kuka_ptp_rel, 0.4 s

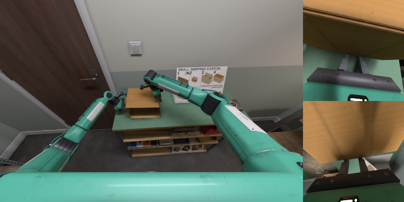R joints 68 10 -76 72 54 -109 -37, 659 -65 129, 2 -34 -94, 100 6 0, 29. L joints 33 28 -31 75 76 -78 -69, 645 186 16, 4 -65 -76, -100 -7 1, 30. Torso joints 751. Base. Head 0 48. Camera 135 2 690, 67 0 -75, 0 -100 0

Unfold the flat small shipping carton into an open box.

R: PTP_REL {A1 2.48, A2 5.42, A3 -4.55, A4 3.34, A5 4.58, A6 3.19, A7 0.28}
L: PTP_REL {A1 -0.86, A2 -0.17, A3 1.46, A4 -0.95, A5 2.57, A6 0.62, A7 -2.83}
